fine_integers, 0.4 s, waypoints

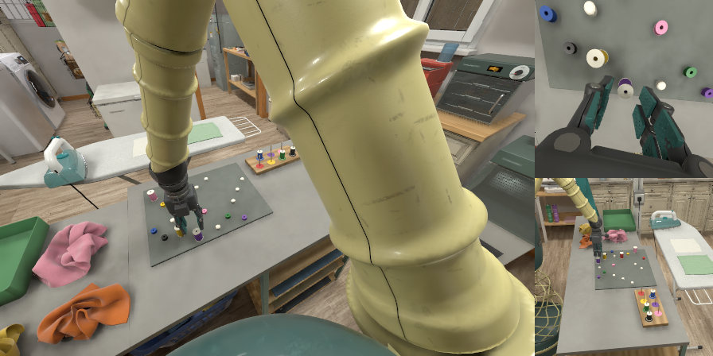R 582 59 99, 0 0 -100, -5 -100 0, 41. Base. Camera 129 -31 626, 71 -28 -65, -37 -93 0
58178,5879,9854,31393,-840,72,4069,0,0,0

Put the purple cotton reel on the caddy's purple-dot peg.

58014,5468,4214,31391,-704,95,4069,-1,0,0
